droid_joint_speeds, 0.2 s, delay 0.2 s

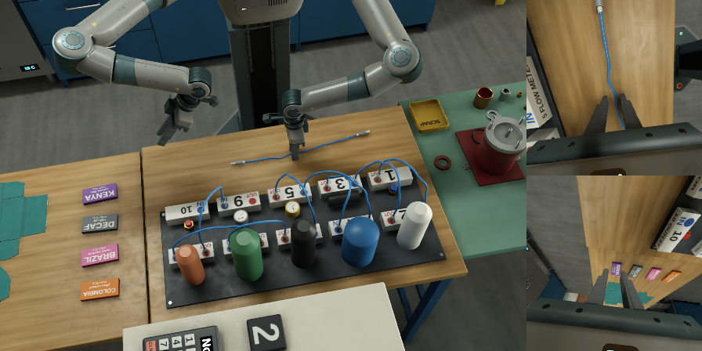R joints 98 50 -117 131 75 -106 -8, 449 -388 1008, 0 -57 -82, 100 0 0, 28. L joints 77 18 -114 111 67 -70 10, 455 29 814, 0 0 -100, -100 0 0, 28. Torso joints 795. Base. Camera 1494 -179 2326, -54 5 -84, 17 98 -5

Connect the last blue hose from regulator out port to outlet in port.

[-0.21, -0.26, 0.09, -0.05, 0.01, 0.13, 0.27, 0.78, 0.17, 0.02, -0.01, 0.14, 0.15, -0.25, 0.06, 0.78, 0.000, 0.000, 0.000, 0.00]
